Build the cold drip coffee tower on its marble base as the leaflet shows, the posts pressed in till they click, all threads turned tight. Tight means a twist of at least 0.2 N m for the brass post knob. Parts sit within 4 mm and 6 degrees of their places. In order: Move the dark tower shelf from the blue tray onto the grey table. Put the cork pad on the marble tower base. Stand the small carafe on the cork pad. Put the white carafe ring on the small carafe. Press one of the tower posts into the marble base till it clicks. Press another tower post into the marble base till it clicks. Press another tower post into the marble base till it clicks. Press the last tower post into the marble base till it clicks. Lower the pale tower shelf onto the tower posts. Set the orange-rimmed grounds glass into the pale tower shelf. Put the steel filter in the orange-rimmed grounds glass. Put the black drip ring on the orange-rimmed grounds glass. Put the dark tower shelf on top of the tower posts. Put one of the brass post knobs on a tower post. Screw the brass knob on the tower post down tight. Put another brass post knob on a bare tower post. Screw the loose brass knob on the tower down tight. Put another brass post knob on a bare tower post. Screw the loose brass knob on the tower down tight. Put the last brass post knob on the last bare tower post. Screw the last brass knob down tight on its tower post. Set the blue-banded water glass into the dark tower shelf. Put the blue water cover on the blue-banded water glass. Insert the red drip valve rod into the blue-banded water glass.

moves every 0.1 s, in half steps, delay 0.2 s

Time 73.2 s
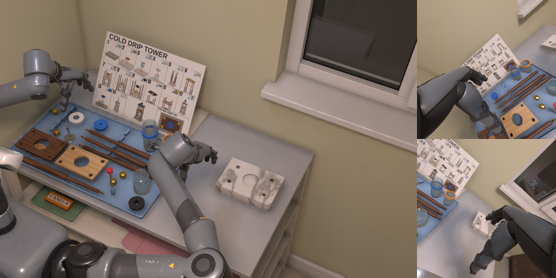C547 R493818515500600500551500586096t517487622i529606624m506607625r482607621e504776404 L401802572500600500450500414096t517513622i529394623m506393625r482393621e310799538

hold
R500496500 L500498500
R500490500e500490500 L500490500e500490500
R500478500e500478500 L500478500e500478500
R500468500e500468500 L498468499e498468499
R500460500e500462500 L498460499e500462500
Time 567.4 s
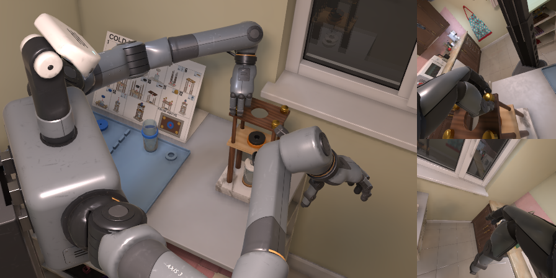C547 R566733428500600500591500541096t517487622i529606623m506607625r482607621e510692332 L525793555501600501516499599016t517470624i525436625m506440624r487458557e455738540

Lt500491497i500504498m500504498r500499500
L500498500500498500500t500495499i500502499m500503499
L499496502499492502500t500499500i500501500m500501500r500501500
L497496501499472502500t500501500i500499500m500499500r500501500
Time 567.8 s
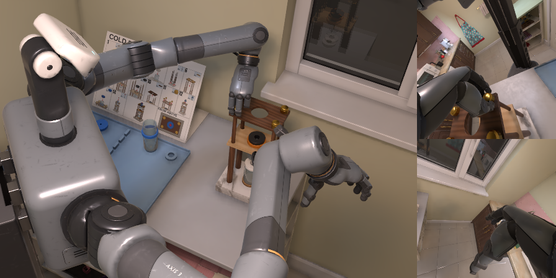C547 R566733428500600500591500541096t517487622i529606623m506607625r482607621e510692331 L525793555501600501518498598016t517470623i525436624m506439624r486457556e455738539

L497498501499434502500t500501500i500499500m500499500
L496498500500404500500t500502500i500498500m500498500
L495498502501394498500t500502500i500497500m500497500
L495498502501392498500t500504500i500497500m500496500
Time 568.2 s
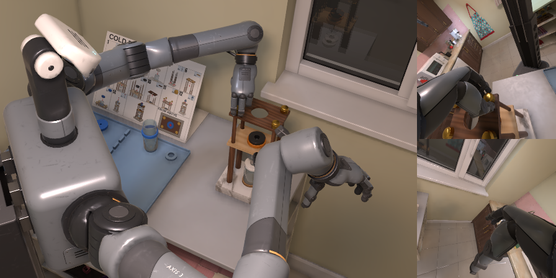C547 R566734428500600501591500541096t517487622i529606623m506607625r482607621e510692331 L525792555499600501484499599019t517472624i525434624m506438625r487458556e443743544

L496500500499392497500t500503500m500497499e390522511
L499500497499390497500m500498499
L502500496499392497500
L501500498501392498500e444530484
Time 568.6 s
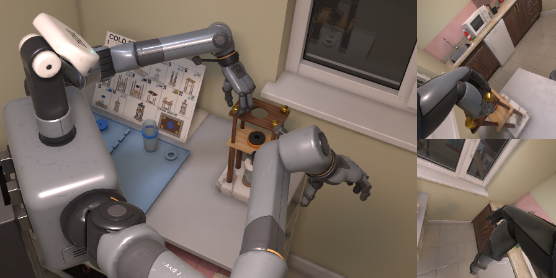C547 R566733428500600500591500541096t517487622i529606623m506607625r482607621e510692332 L524792556499600502417498556027t517476624i526431625m506433625r487458556e420749546

L499500497501392498500m500498500r500501504
L501500498501392498500t500499500r500501505
L501502498501390498500r500502506
L503502499501390498500r500501506
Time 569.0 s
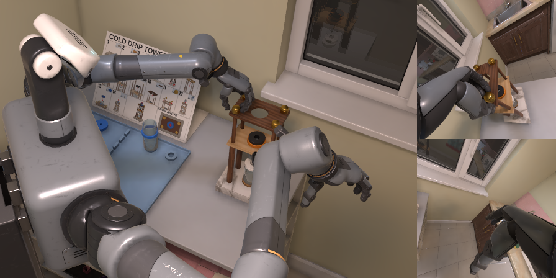C547 R566733428500600500591500541096t517487622i529606623m506607625r482607621e511692332 L524792555499600500402499479028t517476624i526431625m506432624r487459558e413756541

L503500499503392499500
L503500499502392501500r500500503
L503502497502390501500
L502502496502408501500r500500501
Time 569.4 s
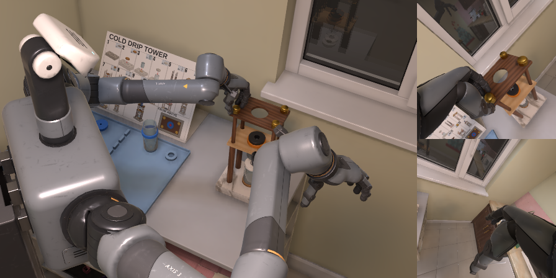C547 R566733428500600500591500541096t517487622i529606623m506607625r482607621e510692332 L524792555500600500449500414027t517475624i526431625m506431624r487460565e425766532

L502500496503452503500
L499500497501486503500
hold
hold
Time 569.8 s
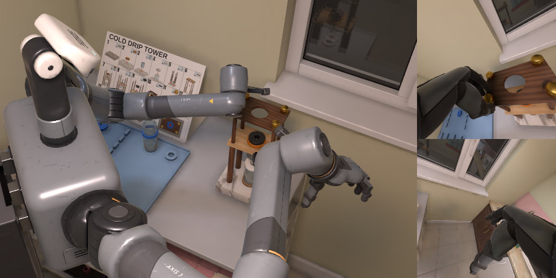C547 R566733428500600500591500541096t517487622i529606623m506607625r482607621e510692331 L525792555500600501498501400027t517475624i526431625m506431624r487460566e437768526

hold
Lt500498500i500501500m500501501
L503500499t500494500i500504500m500504501
L503502499502504501500i500504500
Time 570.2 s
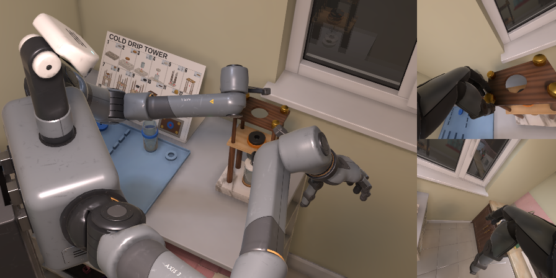C547 R566733428500600500591500541096t517487622i529606623m506607625r482607621e510692331 L524792555500600501499501400027t517475624i526431625m506431624r487460566e437768526

L501502498502506501500t500497500i500505500m500506500
L500500500500508500500t500501499i500505500m500506499
L499500502500518500500i500499500m500506500
L499500502500532500500t500496499i500501499m500501499
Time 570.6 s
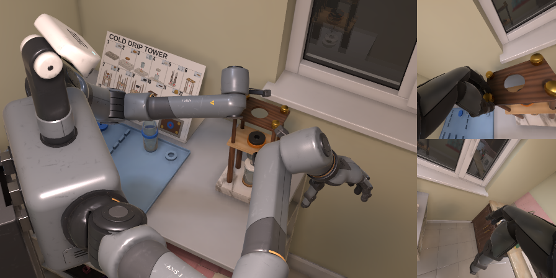C547 R566733428500600500591500541096t517487622i529606623m506607625r482607621e510692331 L525792554499600501495501400019t517472624i525435625m506437625r487460566e436768526

L498500499499558502500t501490498i500502499m500501499r500500499
L498498499499586502500t501488498i500505499m500501499r500500497
L499498502498600499500t501489498m500503499
L499498502498604499500t501489497i500506498m500504498r500500497
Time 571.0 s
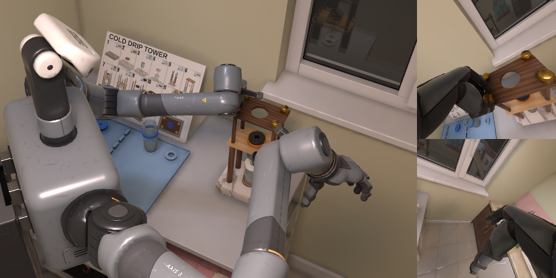C547 R566733428500600500591500541096t517487622i529606623m506607625r482607621e510692331 L525793554498600501462501407017t517470623i525435624m506438624r487460566e426767532

L499498502500604500500t501488497m500505498r500500497
L500498500500604500500t500489497
L500498500499604502500r500500497
L500498500497604501500r500500497
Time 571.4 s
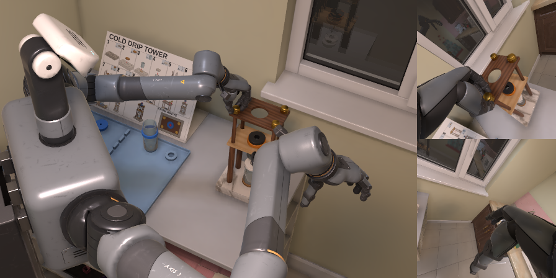C547 R566733428500600500591500541096t517487622i529606623m506607625r482607621e510692331 L524793555498600502405499470016t517469623i525435624m506438624r487460561e414758540

L500498500497604501500
L502498501498604499500
L502498501500604500500r500499498
L501498498500604500500
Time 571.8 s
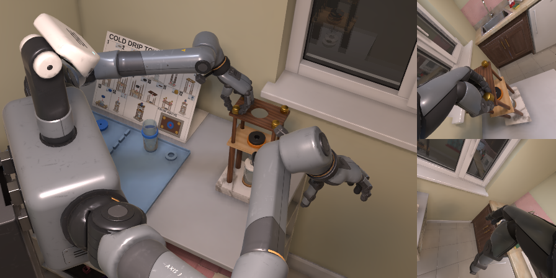C547 R566733428500600500591500541096t517487622i529606623m506607625r482607621e510692331 L524793555498600503407497536016t517469623i525436624m506438624r487460559e419748546

L503498499499604502500
L503498499499604502500r500498499
L501498498499604502500
L501498498499602502500
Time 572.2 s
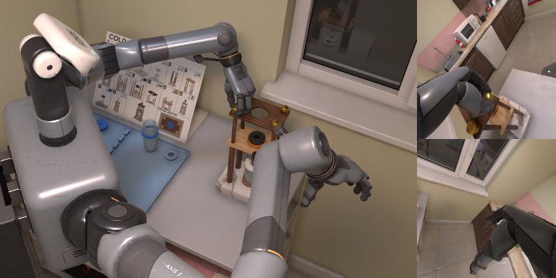C547 R566733428500600500591500541096t517487622i529606623m506607625r482607621e510692331 L525793555501600503459497591016t517469623i525436624m506438624r487459557e439743545

L501498498499570502500
L501496498501528503500
hold
hold
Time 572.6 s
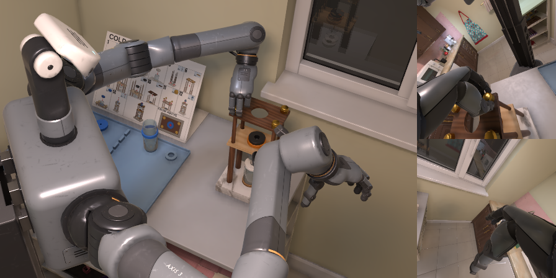C547 R566733428500600500591500541096t517487622i529606623m506607625r482607621e510692332 L525793555502600501518499598016t517469623i525436624m506438624r486457556e454738540

L499498497499494502500t500491498i500505499m500504499
L499496497498482504500t500496499i500502499m500502499
L498496499501446503500t501500500i500499500m500499500
L498498499502410501500t501501500
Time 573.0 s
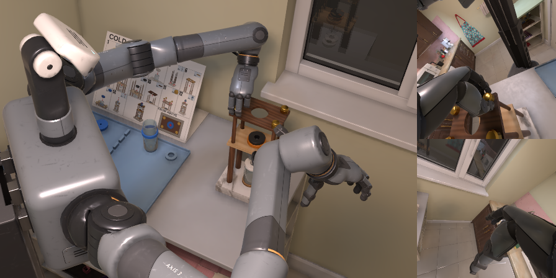C547 R566733429500600500591500541096t517487622i529606623m506607625r482607621e510692331 L525793555501600501515499599016t517470624i525436624m506438625r486457556e454738540

L496498500500396500500t501501500i500498500m500497500
L494498500499392497500t501501500i500498500m500497500e384528524
L494498500499390497500t500502500i500496500m500496500
L496500498499392497500i500498500
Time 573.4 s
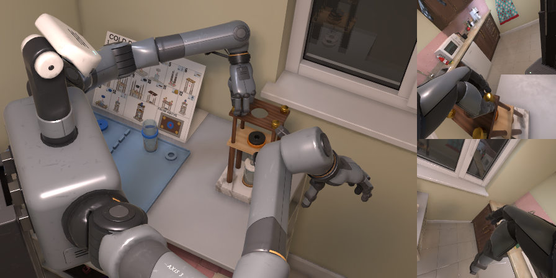C547 R566733428500600500591500541096t517487622i529606623m506607625r482607621e510692331 L525792555499600502452498588021t517472624i525434624m506436624r486457556e432745546

L501502498501394498500
L503500499501396498500i500502500
L501500498501396498500t500501500m500499500r500501502e460534482
L500500500501396498500i500501500r500502506
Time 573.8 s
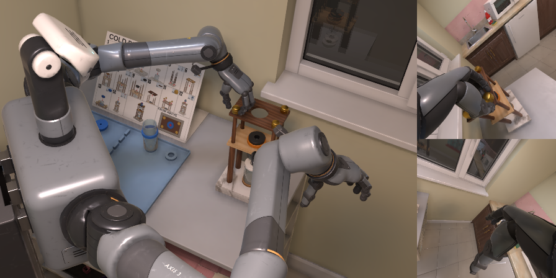C547 R566733428500600500591500541096t517487622i529606623m506607625r482607621e510692331 L524792555498600501403498526025t517474624i526431624m506433624r486457556e414748547

L500502500501396498500i500499501r500503507
L500502500503394499500m500499500r500501506
L502502501503390499500
L504500500502390501500r500500502
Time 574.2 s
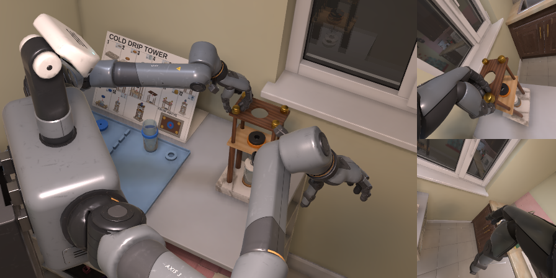C547 R566733428500600500591500541096t517487622i529606623m506607625r482607621e510692332 L524792555499600500419499442026t517475624i525431625m506432625r487460563e415759540

L503500499501392503500r500500502
L501500498503394503500r500500502
L501500498504428502500
hold
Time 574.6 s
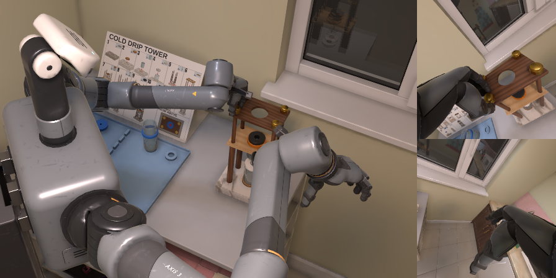C547 R566733428500600500591500541096t517487622i529606623m506607625r482607621e510692332 L525792555500600499477500403026t517475624i525431625m506431625r487460565e433766530

L498500499501494503500
L496500500
Lt500498500i500503500m500502500
L498502499500502500500t500494500i499507500m500505500
